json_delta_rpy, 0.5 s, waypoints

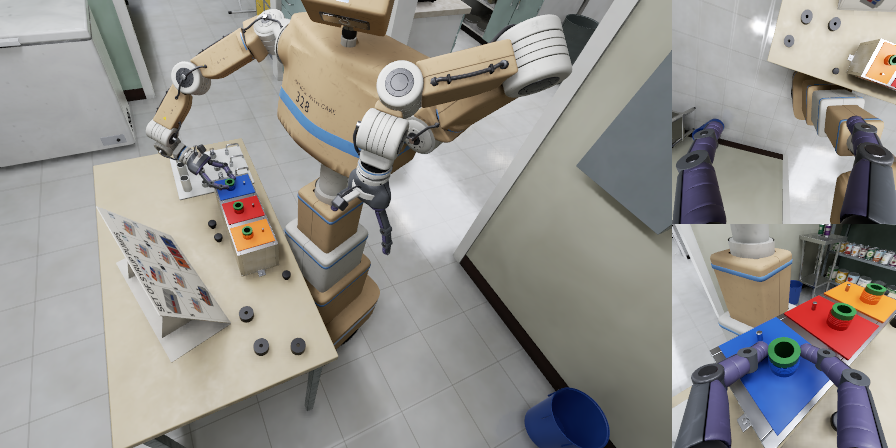R 255 -272 162, -43 81 -41, 88 47 -1, 30, tips 0 -24 146, 0 23 146. L 287 332 517, 0 0 -100, 0 -100 0, 126, tips 0 75 146, 0 -74 147. Base. Camera 688 586 1093, -49 -39 -78, -71 70 10

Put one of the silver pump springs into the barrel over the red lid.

{"right": {"position": {"x": 0.0, "y": 0.1, "z": 0.0}, "grip": 0.35, "thumb": {"thumb_x": 0.0, "thumb_y": -7.1, "thumb_z": 0.0}, "index": {"index_x": 0.0, "index_y": 7.2, "index_z": 0.1}}, "base": {"forward": 0.0, "left": -0.2, "turn_left": 0.0}}
